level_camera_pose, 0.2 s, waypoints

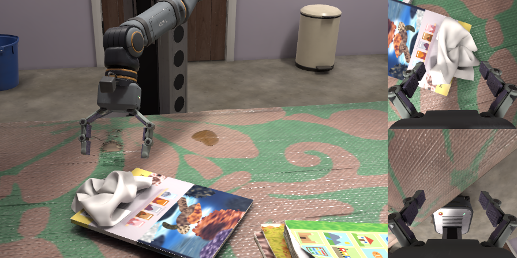R -544 428 1092, 0 100 0, -81 0 59, 106. L -152 476 829, -6 85 -53, -99 0 11, 106. Camera 565, 0 45 89, 100 -1 0
R364607523500600500419500559106 L462619457494585447401500511106

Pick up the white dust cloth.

L462621456
